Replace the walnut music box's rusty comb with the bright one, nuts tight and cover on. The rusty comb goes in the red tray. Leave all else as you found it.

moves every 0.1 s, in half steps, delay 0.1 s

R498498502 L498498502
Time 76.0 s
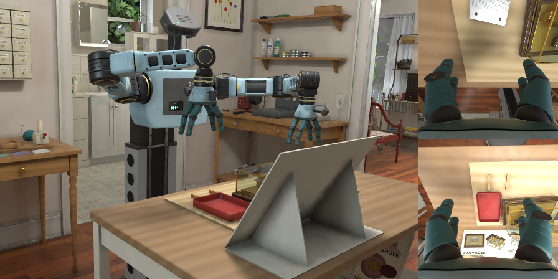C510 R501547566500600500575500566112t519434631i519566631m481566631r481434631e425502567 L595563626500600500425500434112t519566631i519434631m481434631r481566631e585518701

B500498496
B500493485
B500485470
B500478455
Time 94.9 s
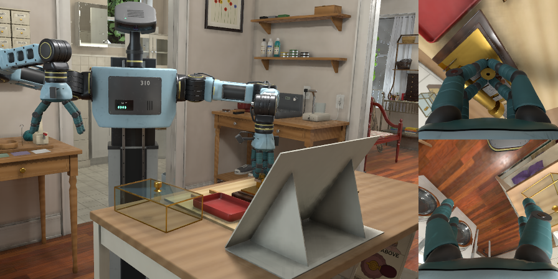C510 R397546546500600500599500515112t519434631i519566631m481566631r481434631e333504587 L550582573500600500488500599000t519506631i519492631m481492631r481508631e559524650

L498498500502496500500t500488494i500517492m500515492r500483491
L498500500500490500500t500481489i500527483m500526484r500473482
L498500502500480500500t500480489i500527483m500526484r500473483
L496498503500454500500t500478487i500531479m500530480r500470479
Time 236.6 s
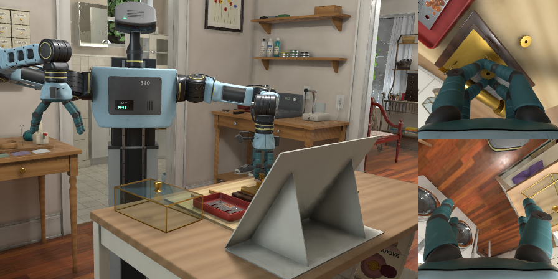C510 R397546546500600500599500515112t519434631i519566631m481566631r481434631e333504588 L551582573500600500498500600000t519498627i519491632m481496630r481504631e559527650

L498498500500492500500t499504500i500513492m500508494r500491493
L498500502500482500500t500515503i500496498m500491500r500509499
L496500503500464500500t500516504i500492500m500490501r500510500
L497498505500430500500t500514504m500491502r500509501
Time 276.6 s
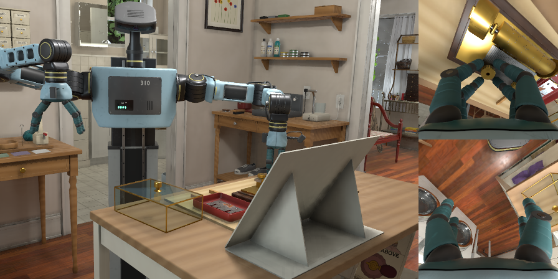C510 R397546546500600500599500515112t519434631i519566631m481566631r481434631e333504588 L563582586500600500487500401014t519516631i519485631m481484631r481516631e560525663

L498498500500354500500
L498498500500352500500
L498498500500352500500
L498498502500352500500
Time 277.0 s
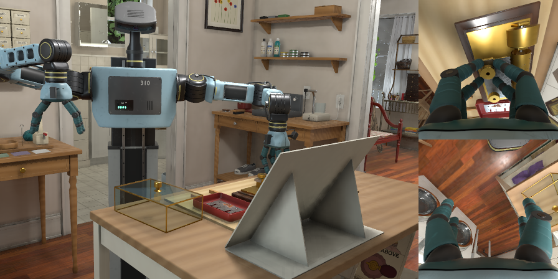C510 R397546546500600500599500515112t519434631i519566631m481566631r481434631e333504588 L563582586500600499571500429014t519516631i519485631m481484631r481516631e560525663

L498498502500354500500
L498498502500354500500
L500498502500354500500
L498498502500352502500
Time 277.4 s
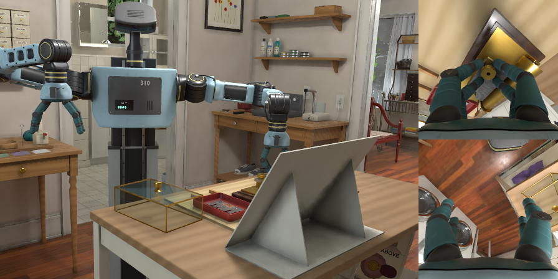C510 R397546546500600500599500515112t519434631i519566631m481566631r481434631e333504588 L563582586500600500600500492014t519516631i519485631m481484631r481516631e560525663

L498500502500352502500
L498500502500352502500
L498500500500354500500
L498498500500360500500
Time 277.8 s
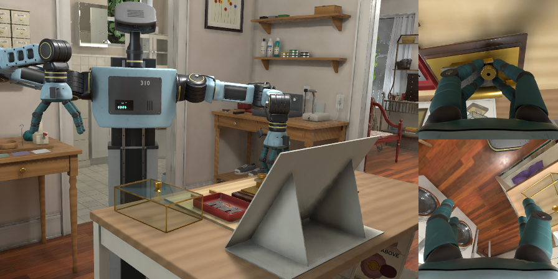C510 R397546546500600500599500515112t519434631i519566631m481566631r481434631e333504588 L563582586500600500574500568014t519516631i519485631m481484631r481516631e560526662

L498498500500398500500
L498498502
hold
hold
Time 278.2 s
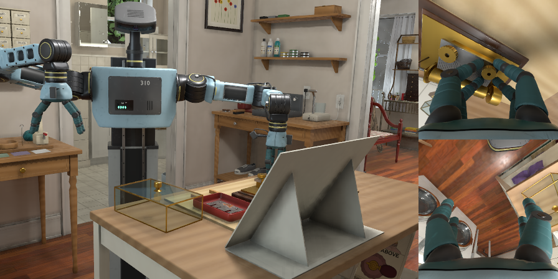C510 R397546546500600500599500515112t519434631i519566631m481566631r481434631e333504588 L563582585500600500529500596014t519516631i519485631m481484631r481516631e560526662

hold
hold
Lt500494500i500505500m500505500r500496500
hold
Lt500494500m500505500r500496500
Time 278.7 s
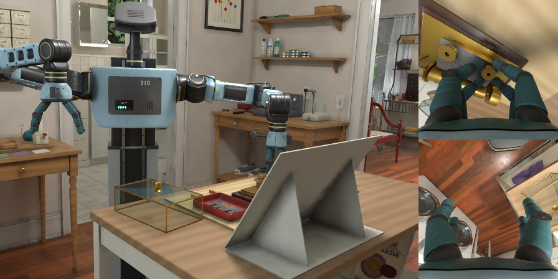C510 R397546546500600500599500515112t519434631i519566631m481566631r481434631e333504588 L563582586500600500528500596009t519513631i519487631m481486631r481514631e560526662

L499498504t500494500i500505500m500505500r500496500
Lt500494500i500505500m500505500r500496500
Li500505500m500505500r500496500
L500498502500508500500i500504500m500505499r500496500
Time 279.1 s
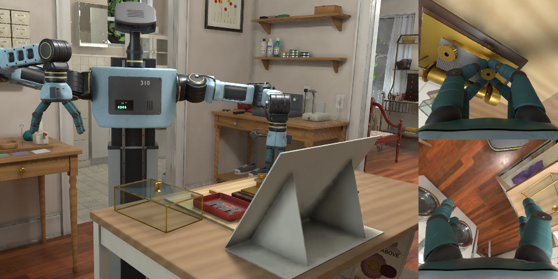C510 R397546546500600500599500515112t519434631i519566631m481566631r481434631e333504588 L563582586500600500528500596000t519506632i519492631m481491631r481510631e560526663

L500498502500522500500m500504499r500495500
L498498502500552500500t500492496i500510495m500510495r500492496
L498500502500590498500t500482490i500525485m500524486r500477487e502494498
L498500502500620498500t500478486i500534477m500532478r500469479
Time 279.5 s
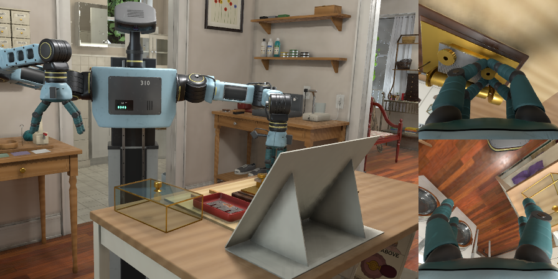C510 R397546546500600500599500515112t519434631i519566631m481566631r481434631e333504588 L563582586500600500549500587000t519504631i519493631m481495631r481506630e560526663

L498498502500638498500t499472479i500542464m500540465r500461467
L498498502500644500500t499470476i500544458m500542460r500459461
L498496502500646500500t499468473i500546452m500543454r500456455
L498496502500646500500
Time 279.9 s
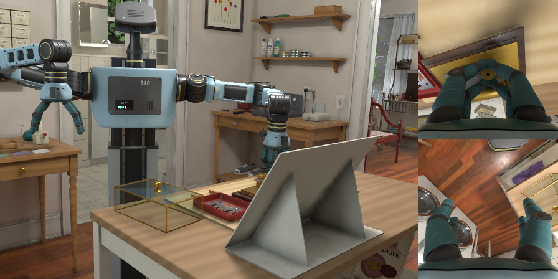C510 R397546546500600500599500515112t519434631i519566631m481566631r481434631e333504588 L563582586500600500596500528000t519502630i519493631m481497630r481506630e560525663

L498496502500648500500
L498496502500648500500
L498498502500648498500
L498498502500646498500m500541456r500459457
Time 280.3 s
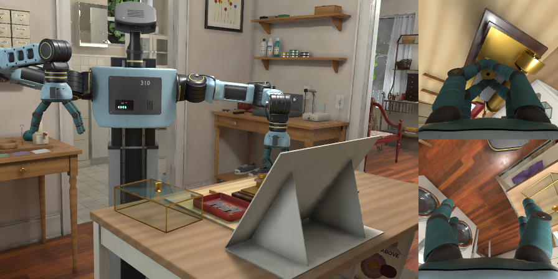C510 R397546546500600500599500515112t519434631i519566631m481566631r481434631e333504588 L564582586500600500591500458000t519499628i519495631m481498629r481504630e560525663

L496498503500648498500t500473478
L496498503500648500500
L498498502500648500500
L498498502500646500500t499473478
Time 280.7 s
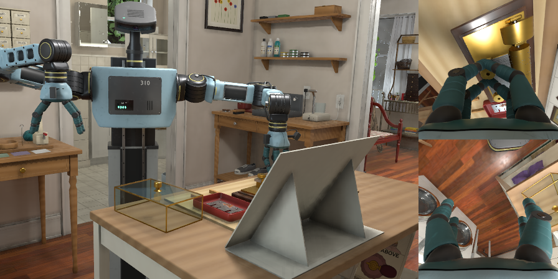C510 R397546546500600500599500515112t519434631i519566631m481566631r481434631e333504588 L563582586500600500532500405000t519499627i519493632m481498629r481505630e560525663

L498498502500646500500
L498498502500646500500
L498498502500648500500
L498498502498648500500
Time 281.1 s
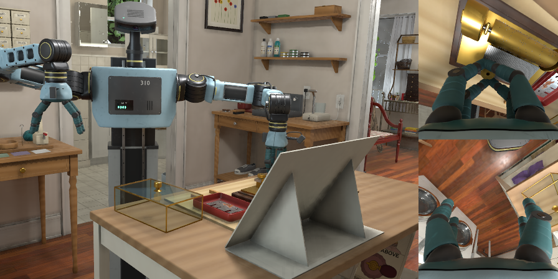C510 R397546546500600500599500515112t519434631i519566631m481566631r481434631e333504588 L563582586500600500453500412000t519499627i519492632m481498629r481506630e560525662

L498498502498648500500r500456455
L498500502498648500500i500548450
L500500502500646498500e502494500
L500500502500646498500
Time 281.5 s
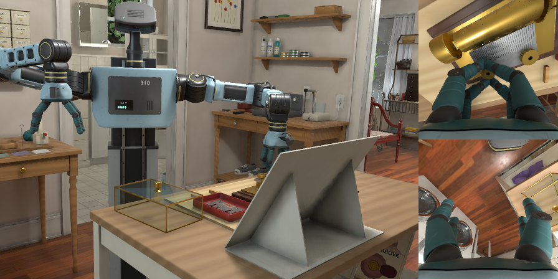C510 R397546546500600500599500515112t519434631i519566631m481566631r481434631e333504587 L563582586500600500401500484000t519498627i519492632m481498629r481507630e560525663

L500498502500646498500
L498498502500648500500
L498498502500648500500
L498498502500648500500
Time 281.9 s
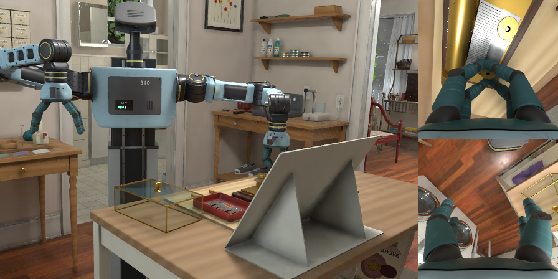C510 R397546546500600500599500515112t519434631i519566631m481566631r481434631e333504587 L563582586500600500415500552000t519498627i519492632m481498629r481506630e560525663

L498498502500646500500
L498498500500622500500
L498498500500580500500
hold
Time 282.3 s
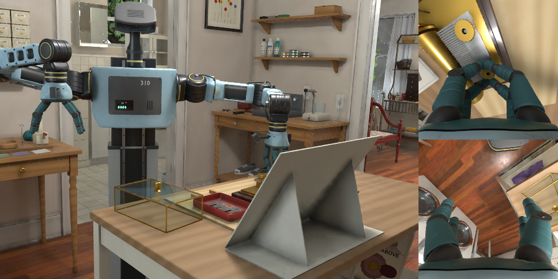C510 R397546546500600500599500515112t519434631i519566631m481566631r481434631e333504588 L563582586500600500473500596000t519498627i519492632m481498629r481506630e560525663

Lt500475480i500547454m500540459r500457459
Lt500479485i500543463m500536468r500462468
Lt500481488i500540468m500533473r500464472
Li500540469r500465473
L498498502500496500500t499489493i500531478m500524482r500473482
L498498502500492500500t499504500i500511492m500504495r500492494
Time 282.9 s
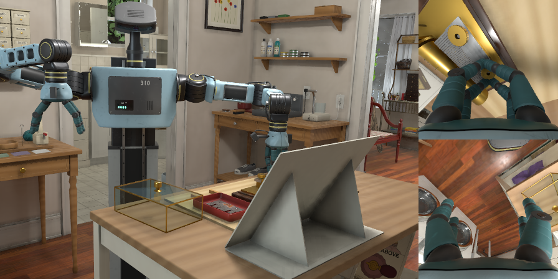C510 R397546546500600500599500515112t519434631i519566631m481566631r481434631e333504587 L563582586500600500484500599000t519499627i519491633m481498630r481507630e560525663

L498498502500480500500t499515503i500495498m500489501r500507500
L498498502500464498500t500515504i500493499m500488502r500509501
L498498502500430500500m500490502
L498500502500396500500t500506501m500494501
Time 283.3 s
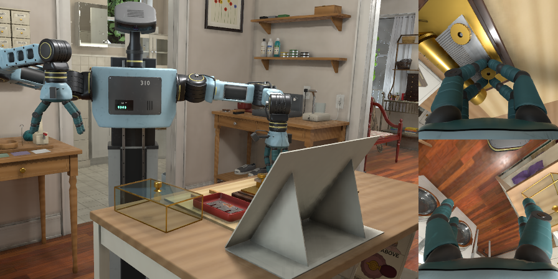C510 R397546546500600500599500515112t519434631i519566631m481566631r481434631e333504587 L563582586500600500475500597005t519510630i519489630m481490630r481511630e560525663

L498500502500372500500t500502500
L498500502500360500500
L498498502500356500500
L498498502500354500500
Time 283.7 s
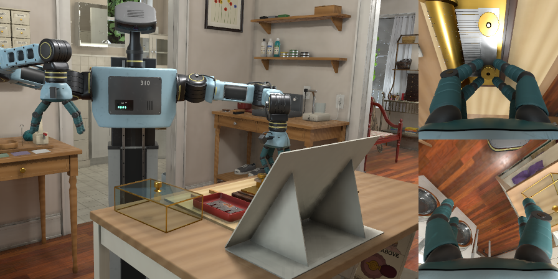C510 R397546546500600500599500515112t519434631i519566631m481566631r481434631e333504587 L563582586500600500423500564015t519516631i519484631m481485631r481515631e560525663

L498498502500352500500
L498498502500352500500
L498498502500352500500
L498498500500354500500
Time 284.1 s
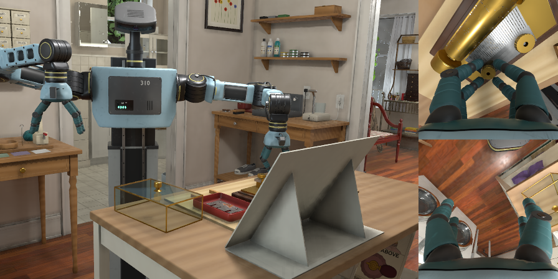C510 R397546546500600500599500515112t519434631i519566631m481566631r481434631e333504588 L563582586500600500403500478015t519516631i519484631m481484631r481516631e560525663

L498498500500354500500
L498498500500354500500e502494500
L498500502500354500500
L498498502500352500500
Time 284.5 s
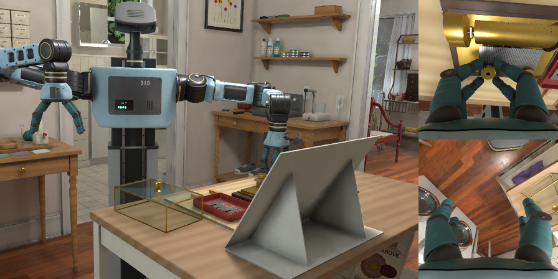C510 R397546546500600500599500515112t519434631i519566631m481566631r481434631e333504588 L563582586500600500441500420015t519516631i519484631m481484631r481516631e560525662

L498498502500352500500
L498498502500352500500
L498498502500354500500
L498500502500354500500
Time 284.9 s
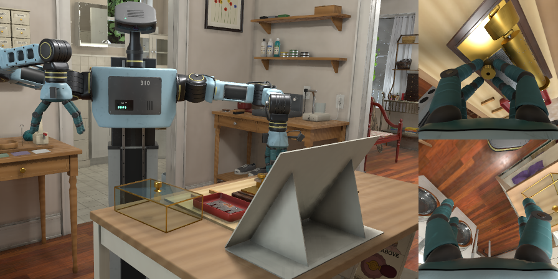C510 R397546546500600500599500515112t519434631i519566631m481566631r481434631e333504588 L563582586500600500518500402015t519516631i519484631m481484631r481516631e560525663

L498500502500354500500
L498498500500354500500
L498498500500354500500
L498498502500354500500
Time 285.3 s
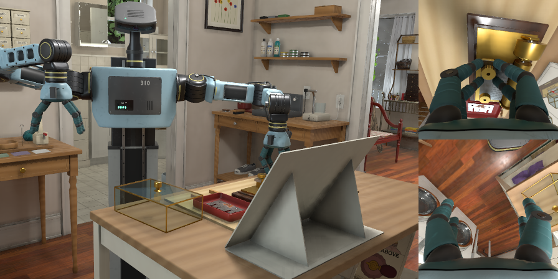C510 R397546546500600500599500515112t519434631i519566631m481566631r481434631e333504588 L563582586500600500584500445015t519516631i519484631m481484631r481516631e560525663

L498500502500352500500
L498498502500352500500
L500498502500352500500
L500498502498354502500
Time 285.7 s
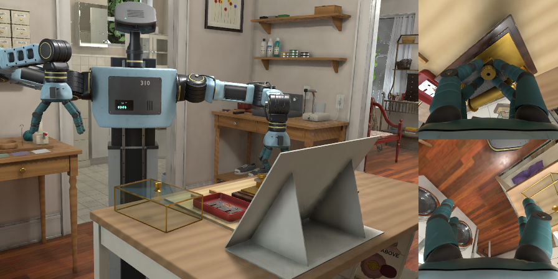C510 R397546546500600500599500515112t519434631i519566631m481566631r481434631e333504588 L563582586500600500594500533015t519516631i519484631m481484631r481516631e560525663

L498498502498354502500
L498498502500362500500
L498498500500398500500
L498498500500442500500
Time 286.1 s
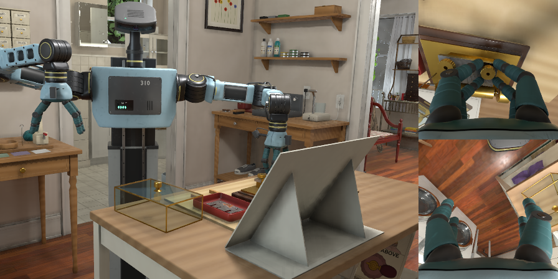C510 R397546546500600500599500515112t519434631i519566631m481566631r481434631e333504588 L563582586500600500543500590015t519516631i519484631m481484631r481516631e560526663

hold
hold
hold
hold
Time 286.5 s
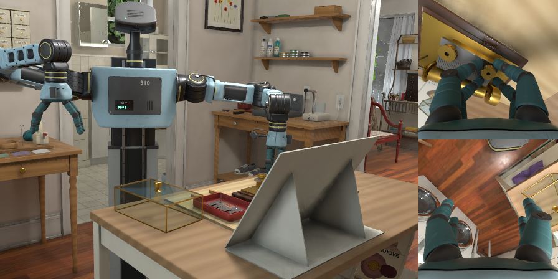C510 R397546546500600500599500515112t519434631i519566631m481566631r481434631e333504588 L563582586500600500527500596015t519516631i519484631m481484631r481516631e560526663

Lt500496500i500505500m500505500r500495500
hold
Lt500496500i500505500m500505500r500495500
Lt500495500i500505500m500505500r500495500
Li500505500m500505500r500495500
